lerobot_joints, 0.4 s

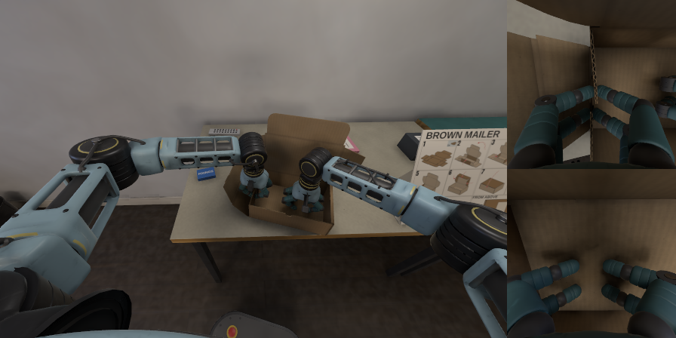R joints 75 18 -91 77 77 -81 -30, 507 -52 -5, 0 0 -100, 0 100 0, 26, tips 19 -21 109, 19 21 109, -19 21 109, -19 -21 109. L joints 80 35 -91 99 -108 80 -25, 500 110 43, 17 -1 -99, -2 -100 0, 0, tips 19 12 125, 19 -3 122, -19 -7 124, -19 7 124. Torso joints 631. Base. Camera 131 21 552, 67 18 -72, 25 -97 0
{"right_j1.pos": 74.9, "right_j2.pos": 18.5, "right_j3.pos": -91.0, "right_j4.pos": 76.9, "right_j5.pos": 77.1, "right_j6.pos": -81.1, "right_j7.pos": -30.4, "right_grip.pos": 23, "right_thumb_x.pos": 18.6, "right_thumb_y.pos": -21.2, "right_thumb_z.pos": 108.6, "right_index_x.pos": 18.6, "right_index_y.pos": 20.5, "right_index_z.pos": 108.5, "right_middle_x.pos": -18.6, "right_middle_y.pos": 20.6, "right_middle_z.pos": 108.5, "right_ring_x.pos": -18.6, "right_ring_y.pos": -21.1, "right_ring_z.pos": 108.5, "left_j1.pos": 79.9, "left_j2.pos": 35.3, "left_j3.pos": -91.4, "left_j4.pos": 99.2, "left_j5.pos": -108.1, "left_j6.pos": 79.9, "left_j7.pos": -25.3, "left_grip.pos": 0, "left_thumb_x.pos": 18.5, "left_thumb_y.pos": 12.3, "left_thumb_z.pos": 124.7, "left_index_x.pos": 18.6, "left_index_y.pos": -2.7, "left_index_z.pos": 121.9, "left_middle_x.pos": -18.6, "left_middle_y.pos": -6.9, "left_middle_z.pos": 124.1, "left_ring_x.pos": -18.6, "left_ring_y.pos": 6.8, "left_ring_z.pos": 124.0, "t1.pos": 631.2, "forward.pos": 0.0, "left.pos": 0.0, "turn_left.pos": 0.0}

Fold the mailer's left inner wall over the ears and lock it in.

{"right_j1.pos": 74.5, "right_j2.pos": 18.3, "right_j3.pos": -91.2, "right_j4.pos": 76.3, "right_j5.pos": 76.9, "right_j6.pos": -80.6, "right_j7.pos": -30.7, "right_grip.pos": 24, "right_thumb_x.pos": 18.6, "right_thumb_y.pos": -21.2, "right_thumb_z.pos": 110.4, "right_index_x.pos": 18.6, "right_index_y.pos": 21.7, "right_index_z.pos": 110.4, "right_middle_x.pos": -18.6, "right_middle_y.pos": 21.7, "right_middle_z.pos": 110.4, "right_ring_x.pos": -18.6, "right_ring_y.pos": -21.0, "right_ring_z.pos": 110.5, "left_j1.pos": 85.9, "left_j2.pos": 35.1, "left_j3.pos": -86.1, "left_j4.pos": 100.1, "left_j5.pos": -98.4, "left_j6.pos": 89.3, "left_j7.pos": -25.6, "left_grip.pos": 0, "left_thumb_x.pos": 18.6, "left_thumb_y.pos": 7.2, "left_thumb_z.pos": 106.5, "left_index_x.pos": 18.6, "left_index_y.pos": 1.9, "left_index_z.pos": 100.1, "left_middle_x.pos": -18.6, "left_middle_y.pos": 4.1, "left_middle_z.pos": 97.0, "left_ring_x.pos": -18.6, "left_ring_y.pos": -4.0, "left_ring_z.pos": 97.0, "t1.pos": 630.9, "forward.pos": 0.0, "left.pos": 0.1, "turn_left.pos": 0.0}
